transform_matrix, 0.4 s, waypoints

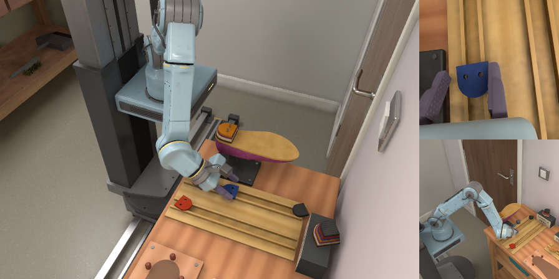R 459 -395 854, 76 8 -65, 10 -100 -1, 51. Base. Camera 630 -936 1635, -27 65 -71, 92 39 1
matrix: 0.647 0.096 0.757 0.459 0.057 -0.995 0.077 -0.395 0.761 -0.006 -0.649 0.854; gripper: 0.051
base: 0.000 0.000 0.000

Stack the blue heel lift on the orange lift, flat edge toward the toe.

matrix: 0.644 0.096 0.759 0.459 0.063 -0.995 0.072 -0.395 0.763 0.002 -0.647 0.851
